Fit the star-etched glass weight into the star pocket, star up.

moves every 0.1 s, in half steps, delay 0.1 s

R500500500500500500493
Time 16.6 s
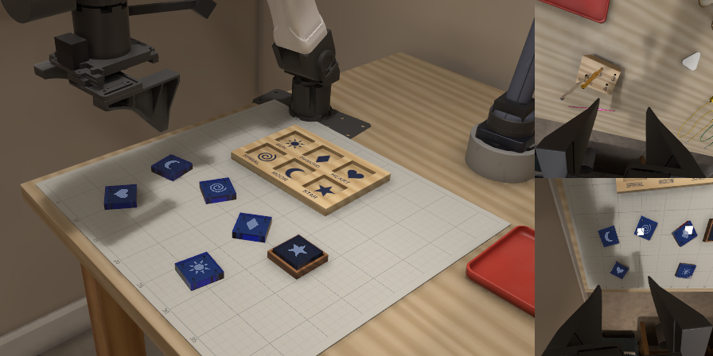C532 R466593422500600500575500434075 L579593323500600500575500434075

R506502496
R515504491500502500493
R531508481501504498500
R547512469501506498493
R568516457501506498500
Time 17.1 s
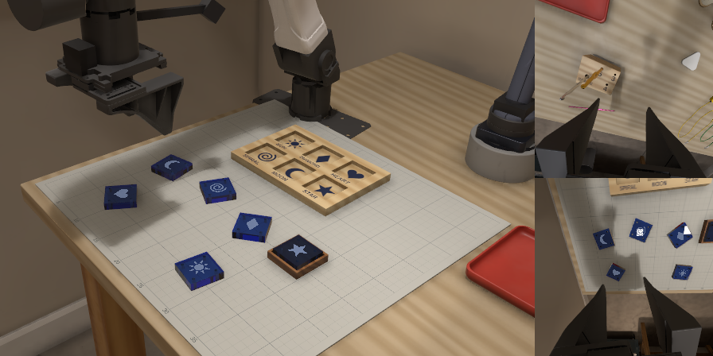C532 R469594420501600500575499433061 L579593323500600500575500434075

R587522445501508498493
R599528438501508498500
R601532434501508498500
R603536435501508498500
R603540435501508498500
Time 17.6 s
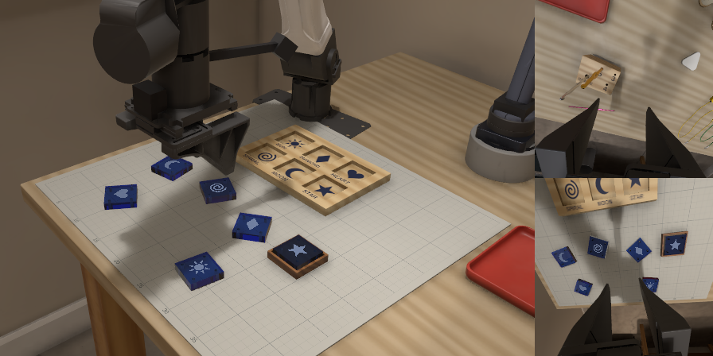C532 R489599407502600500571499429047 L579593323500600500575500434075

R596542441501508498500
R582544452501508498500
R562542465501506498500
R542540475501506498500
R525532485
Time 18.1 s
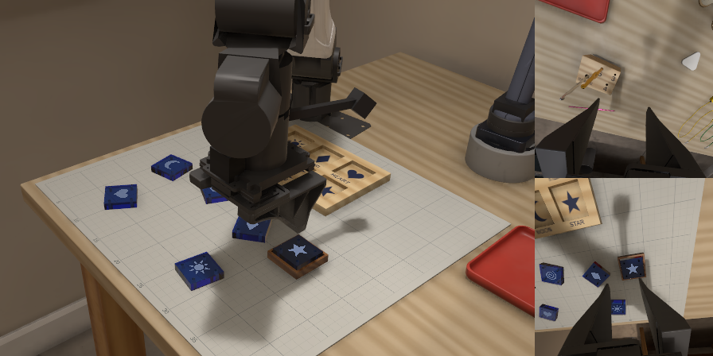C532 R509609395504600501566498425047 L579593323500600500575500434075

R514524493501504498500
R505514498
hold
hold
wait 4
R504504500
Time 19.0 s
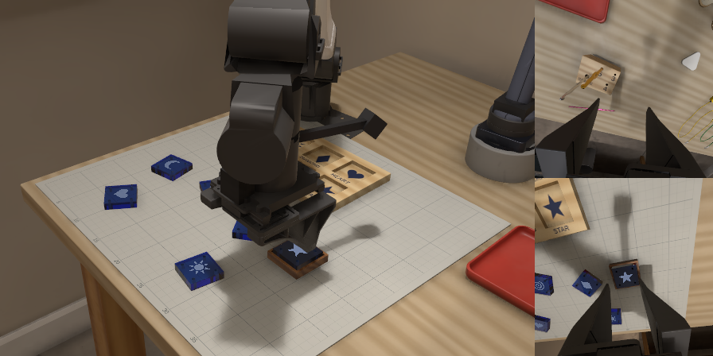C532 R512614393504600501564498423047 L579593323500600500575500434075

R505506498499502497500
R505508498
R508508497
R503510499
R503514499
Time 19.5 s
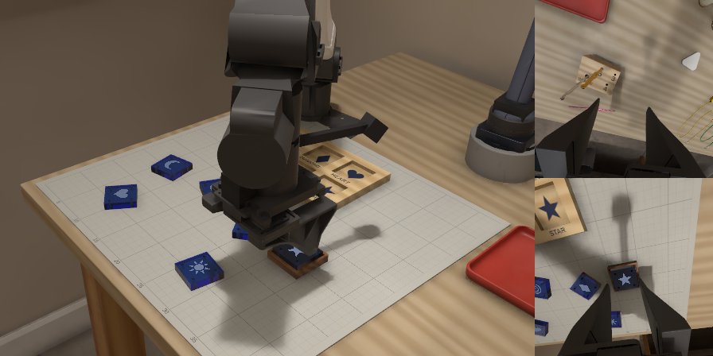C532 R513615393505600501564497423047 L579593323500600500575500434075

R503516499499500497500
R501516498
R503512499
R502508501
hold
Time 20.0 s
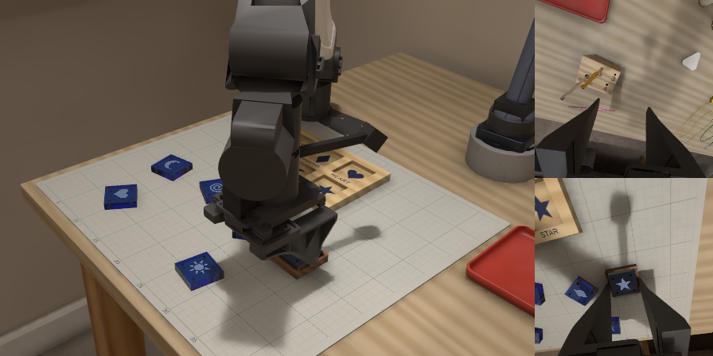C532 R513618392506600500564496423047 L579593323500600500575500434075

hold
R502504501500500500496
hold
R500504500500500500496
hold
R501502498501500498496
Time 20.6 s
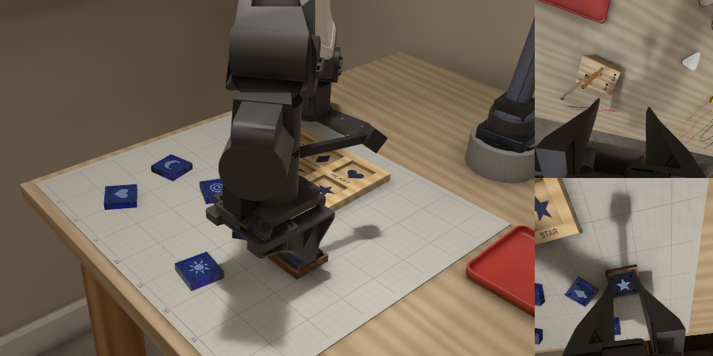C532 R514618393506600500564496423040 L579593323500600500575500434075

hold
R501502498500500500496
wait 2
R501500498
R503494499
R500486500
R499478502
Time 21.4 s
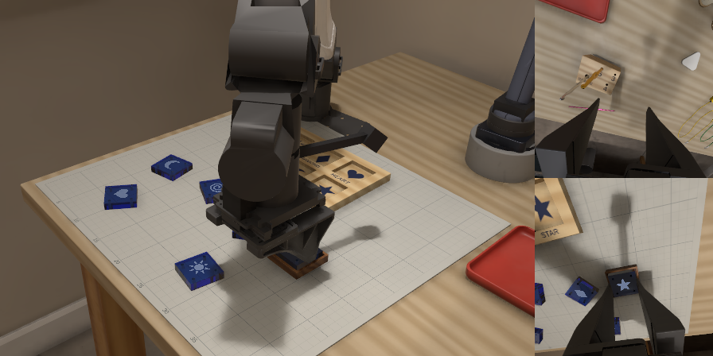C532 R514617393506600500564497423039 L579593323500600500575500434075

R505472513
R509470528
R518472557
R526476582500498500500
R531486600
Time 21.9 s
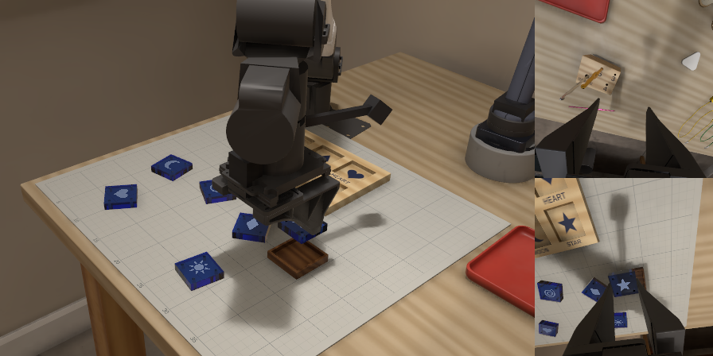C532 R516611400506600500564496423039 L579593323500600500575500434075

R532496603
R528506597502498501500
R525510584
R519516564
R513518543
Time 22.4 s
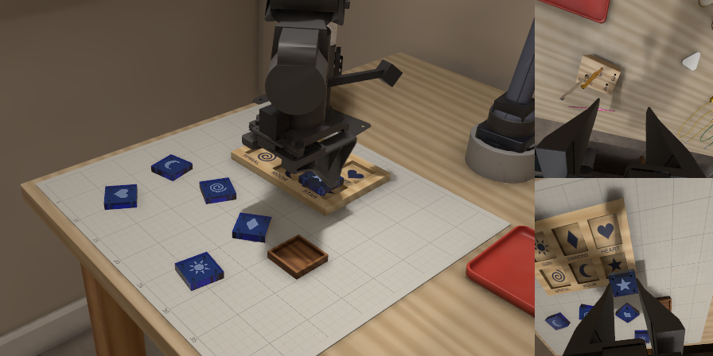C532 R522611422506600501565497424039 L579593323500600500575500434075

R506518525
R503512512
R500506504
R499502502
hold
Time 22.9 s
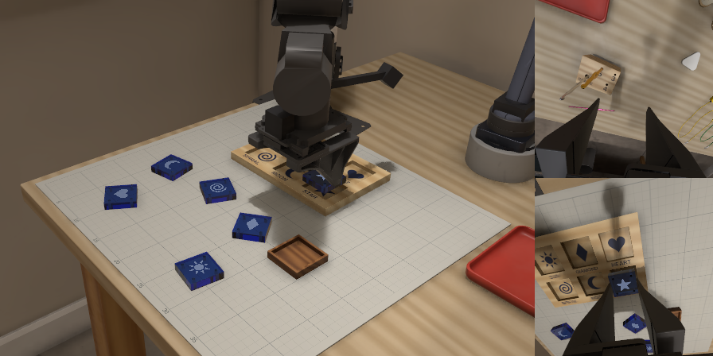C532 R523614426506600501565497424039 L579593323500600500575500434075

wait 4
R503504499498498499500
R505506498
R503506497
R503508499
R500510500
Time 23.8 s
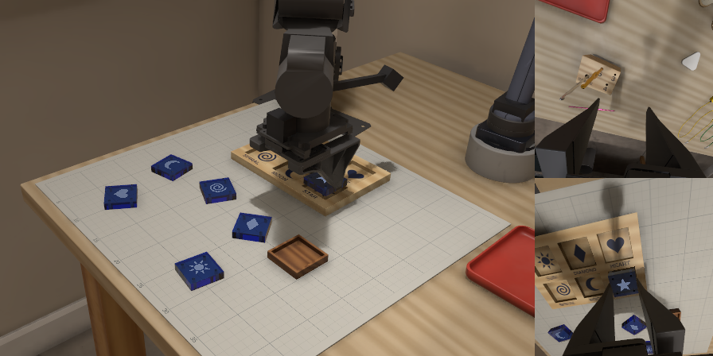C532 R524615426506600500566496425039 L579593323500600500575500434075

R500510500
R501510498
R501508498
R500506500
hold
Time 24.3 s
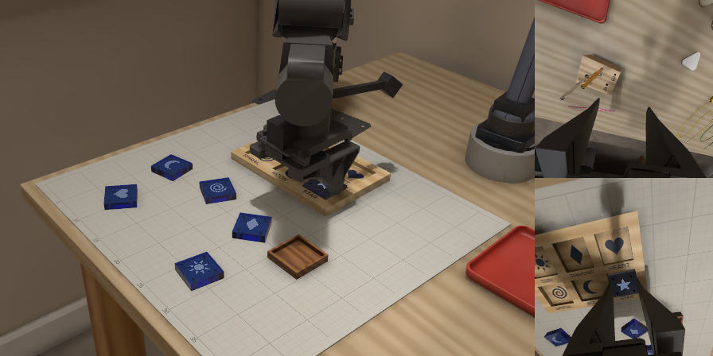C532 R524617426506600500566496425039 L579593323500600500575500434075

hold
R502502501500500500517
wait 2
R498504504502498501500
R497500505
R497494505
R497482505
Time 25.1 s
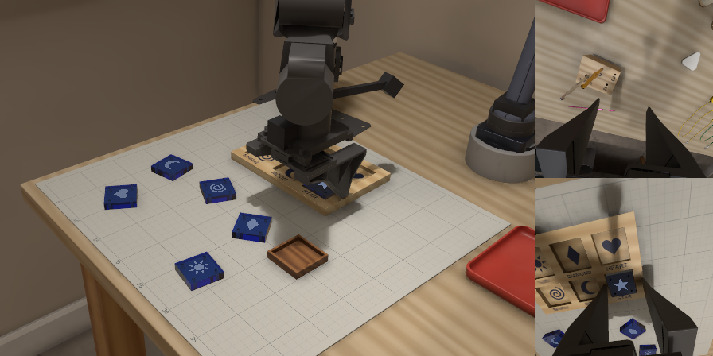C532 R524617426507600499565495425056 L579593323500600500575500434075

R497462505
R499444506
R497428512
R495424515
R499430517
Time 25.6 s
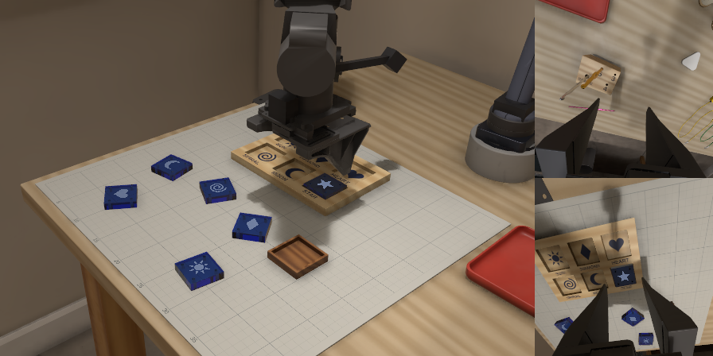C532 R524607427507600500566496425056 L579593323500600500575500434075

R500444515
R499460513
R498478508
R498490504
hold
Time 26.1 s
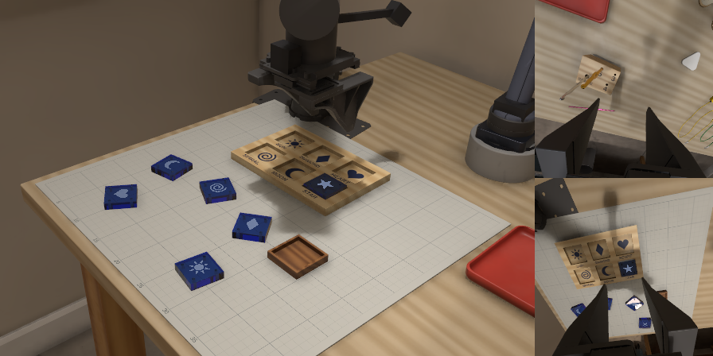C532 R524596430507600500566496425056 L579593323500600500575500434075

hold
hold
hold
hold
R497498501
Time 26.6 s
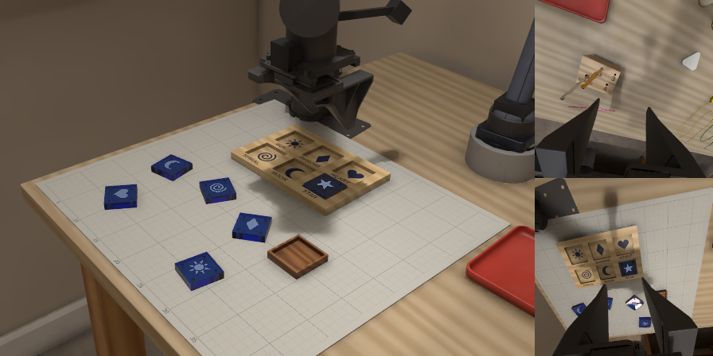C532 R524595430507600500566496425056 L579593323500600500575500434075

hold
hold
hold
hold
hold
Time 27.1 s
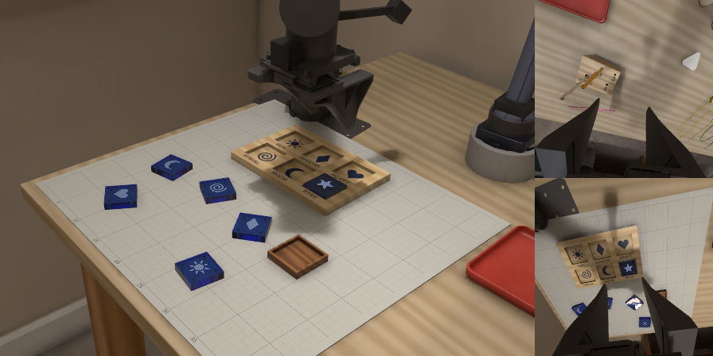C532 R524595430507600500566496425056 L579593323500600500575500434075

done
